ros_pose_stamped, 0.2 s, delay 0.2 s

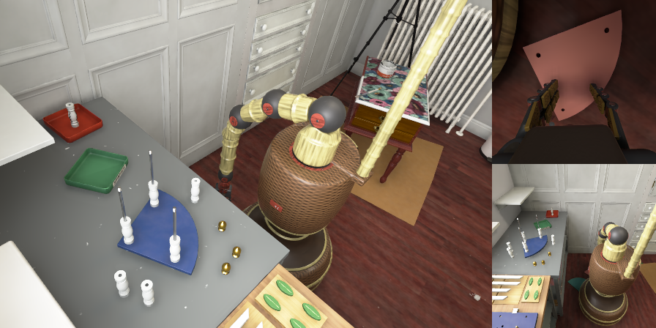R 31 -417 32, 0 0 -100, 63 -78 0, 70. Base. Camera 994 368 1628, -59 -41 -70, -67 73 14
pose: {position: {x: 0.0305, y: -0.4175, z: 0.0318}, orientation: {x: 0.943, y: 0.332, z: -0.002, w: 0.001}}
gripper: {position: 0.0700}
base: {forward: 0.0000, left: 0.0000, turn_left: 0.000}

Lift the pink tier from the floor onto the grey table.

pose: {position: {x: 0.0107, y: -0.4173, z: 0.0299}, orientation: {x: 0.951, y: 0.310, z: -0.001, w: 0.000}}
gripper: {position: 0.0701}
